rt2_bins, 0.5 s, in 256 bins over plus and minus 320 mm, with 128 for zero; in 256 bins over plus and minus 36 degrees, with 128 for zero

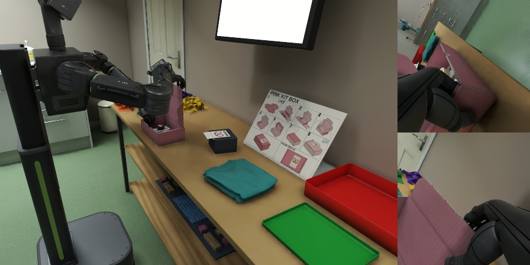R 549 -41 1019, 22 29 -93, 85 42 33, 51, tips 13 7 104, 18 71 105, 3 71 105, -10 71 102, -23 73 91. L 448 122 795, 23 -7 -97, 7 100 -6, 8, tips 12 -26 104, 18 -47 106, 3 -46 106, -11 -45 103, -23 -47 92. Base. Camera -45 -1290 1379, 46 79 -40, 86 -51 0

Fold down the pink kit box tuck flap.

0 128 128 128 128 128 129 92 128 128 128 128 128 128 128 128 128 128 128 128 128 128 128 128 128 128 128 128 128 255 131 112 117 127 137 122 128 132 125 128 130 127 128 129 128 128 128 128
